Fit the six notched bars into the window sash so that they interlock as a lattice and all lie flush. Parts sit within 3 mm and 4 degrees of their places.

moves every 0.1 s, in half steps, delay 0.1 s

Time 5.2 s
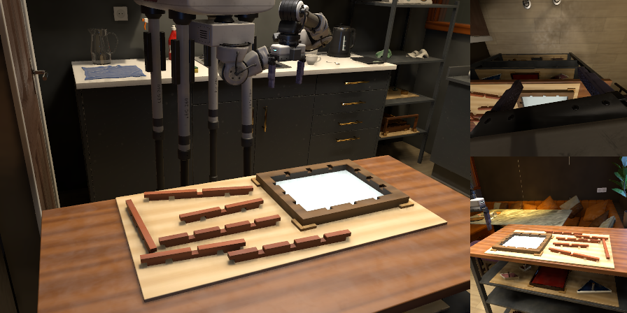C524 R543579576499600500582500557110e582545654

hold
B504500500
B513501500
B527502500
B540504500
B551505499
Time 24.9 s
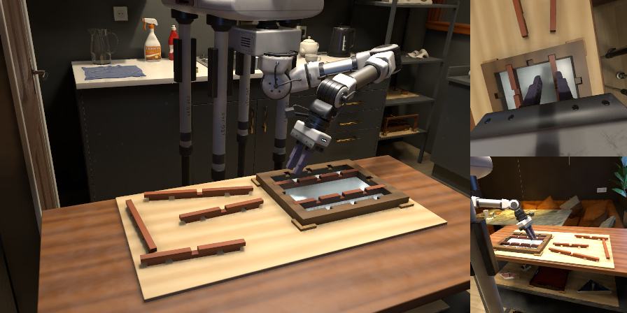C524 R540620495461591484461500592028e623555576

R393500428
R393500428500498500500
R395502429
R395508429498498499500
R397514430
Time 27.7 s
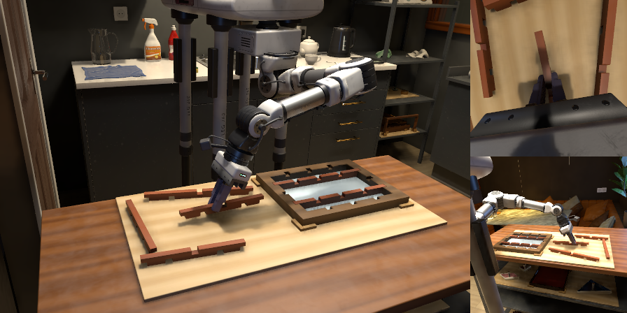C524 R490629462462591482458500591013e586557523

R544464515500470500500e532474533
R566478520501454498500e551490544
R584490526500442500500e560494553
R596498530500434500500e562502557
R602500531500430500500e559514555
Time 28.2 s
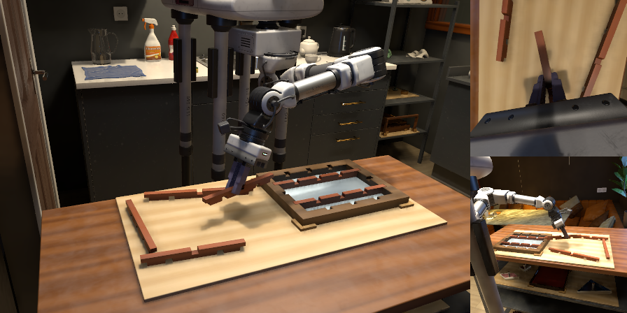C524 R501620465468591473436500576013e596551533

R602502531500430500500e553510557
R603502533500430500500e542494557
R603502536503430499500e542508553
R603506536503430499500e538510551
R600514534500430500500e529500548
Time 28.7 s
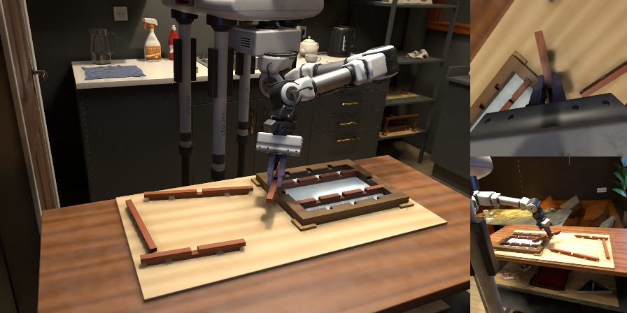C524 R531620475493591459402500518013e610553548

R592516532500436500500
R579516530500446500500
R556514522501460498500
R533510514501476498500
R515504506500490500500
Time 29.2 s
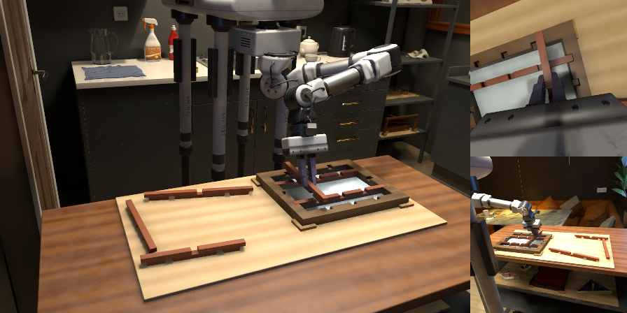C524 R553624482514591460406500466013e616553559

R505500503500496500500
R500500500
hold
hold
hold
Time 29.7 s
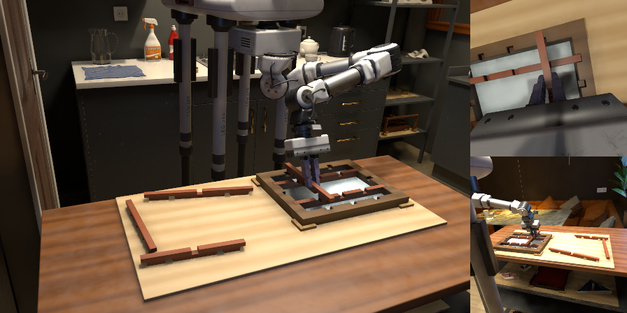C524 R555625483517591462408501461013e616552559

R500506500502502501500
R500512500
R500518500
R500520500
R500522500
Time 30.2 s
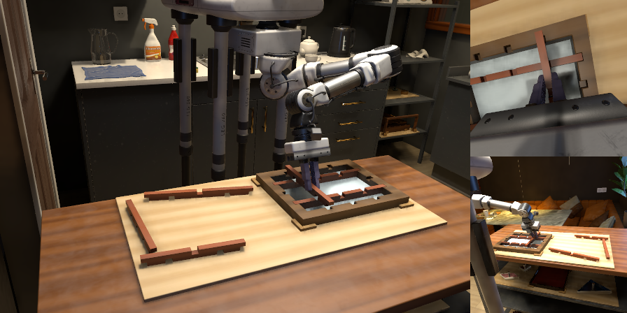C524 R555627483516591462408501462013e616554559

R500524500
R501528498
R502522501
R503524499
R501516498
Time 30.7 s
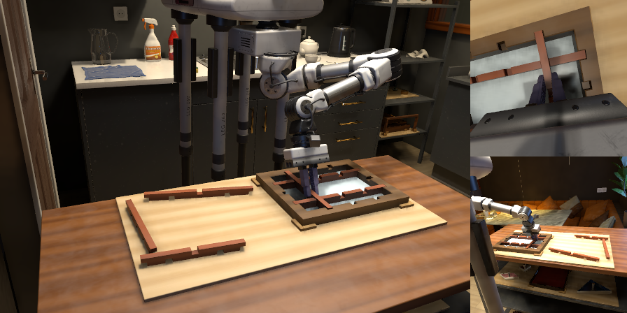C524 R555632483516591462407500462013e617556558

hold
hold
R501504498500500500515
R501500498
hold
hold
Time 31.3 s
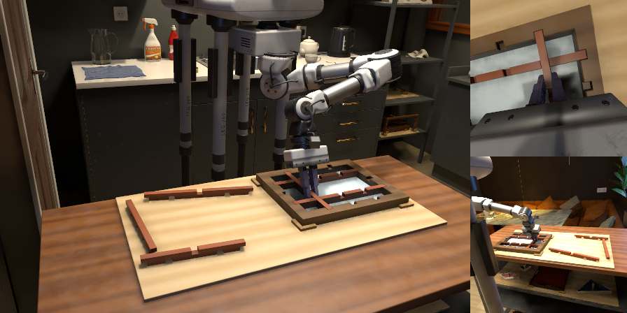C524 R555632483516591462408500462013e617556557

hold
hold
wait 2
R501480503
R498460499500502500500
R489450492500508500503
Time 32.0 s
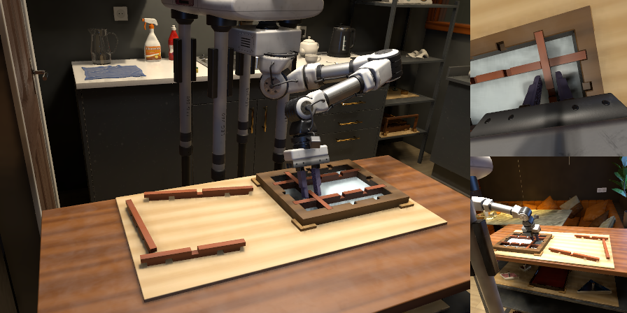C524 R555631483516591462408500462028e617556558

R475454479500514500500
R451466460500528500500
R428478440500542500500
R410488423500554500500
R398496415497562501500
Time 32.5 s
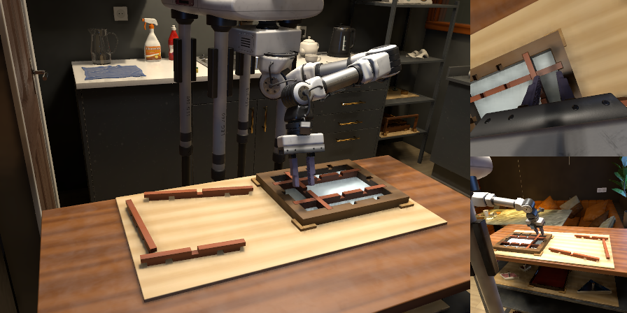C524 R545621475508591459402500481031e613553552

R393500412497564501500
R393500412497564501500
R393500412497566501500
R394500415499566502500
R394502415499564502500
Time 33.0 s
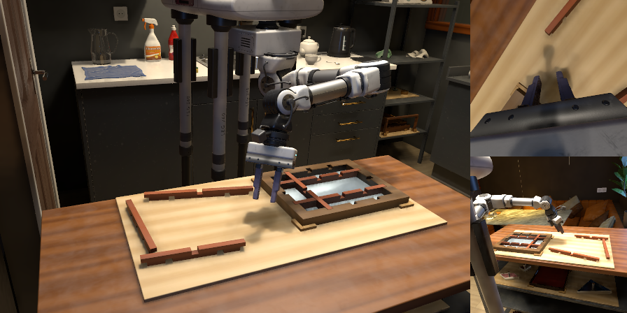C524 R518620452484591461407500538031e598561531

R394502415497564501500
R394508415497564501500
R397514417499564502500
R406522426499558502500
R418524437499550502500
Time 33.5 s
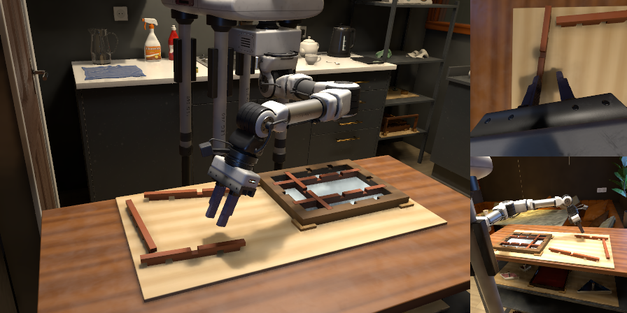C524 R490622430464590476444500583031e571573512

R443520455499536502500
R465514472497522501500
R487506486497510501500
hold
R501500498
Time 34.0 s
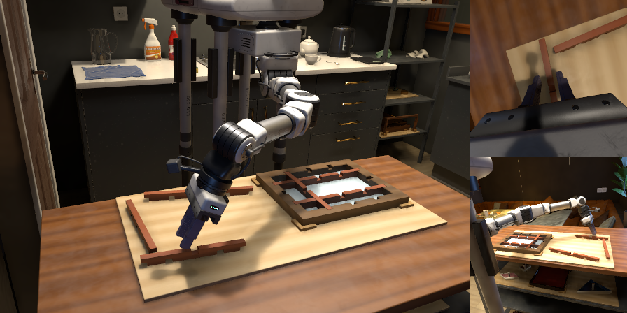C524 R476626420458590487470500595031e546578506

hold
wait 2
R500514500
R497528501
R497536501
R500534500500500500469
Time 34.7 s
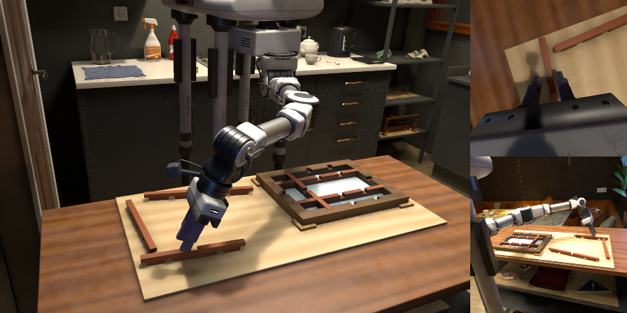C524 R476629420458590487470500595031e546580506

R500524500
R500510500
R500502500
hold
hold
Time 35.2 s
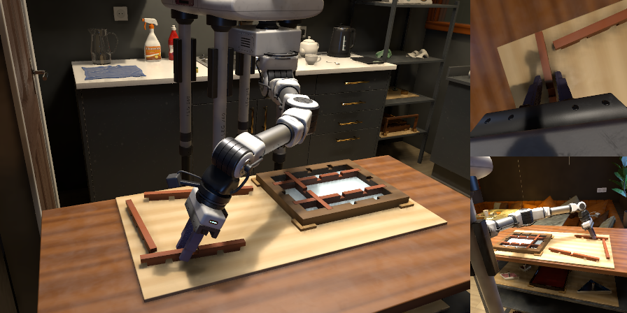C524 R476634420458590487470500595020e546582506

hold
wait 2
R500474500
R502448501500498500500
R510438508500494500500
R524450518500490500500
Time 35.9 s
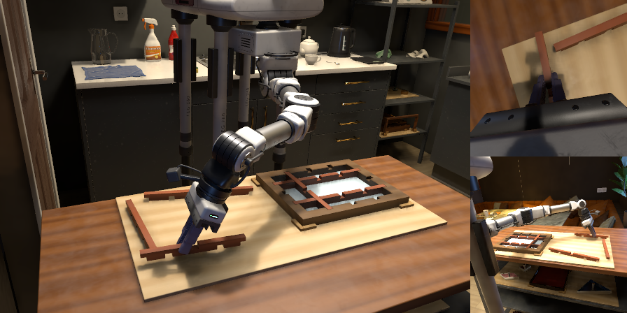C524 R476628420458590486470500595013e547580506

R549464531500480500500
R571478546500472500500
R590488561500464500500
R599496568503458499500
R607500572503454499500
